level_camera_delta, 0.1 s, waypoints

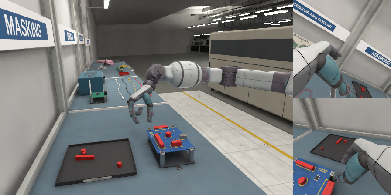R -28 341 897, 18 84 -51, -95 2 -30, 20, tips 21 29 153, 23 85 155, 9 54 93. L 247 77 249, -59 34 73, 80 26 53, 119, tips 21 14 152, 30 -130 154, 6 -130 154. Base. Camera 434, -1 26 97, 100 3 0

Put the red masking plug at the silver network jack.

R426504466503498502496t500503500i500498500m500500500 L500500500 B500500500
